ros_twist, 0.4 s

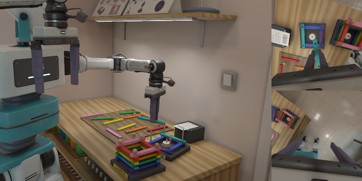R 356 -110 406, 0 0 -100, 0 -100 0, 128. L 423 436 151, -1 0 -100, -4 -100 0, 17. Base. Camera 925 -667 572, -47 85 -23, 87 49 3

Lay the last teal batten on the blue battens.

right_twist: {linear: {x: 0.000, y: 0.000, z: 0.000}, angular: {x: 0.00, y: 0.00, z: 0.00}}
right_gripper: {position: 0.128}
left_twist: {linear: {x: 0.140, y: -0.084, z: -0.030}, angular: {x: 0.00, y: -0.01, z: -0.36}}
left_gripper: {position: 0.000}
cmd_vel: {linear: {x: 0.000, y: 0.000}, angular: {z: 0.000}}
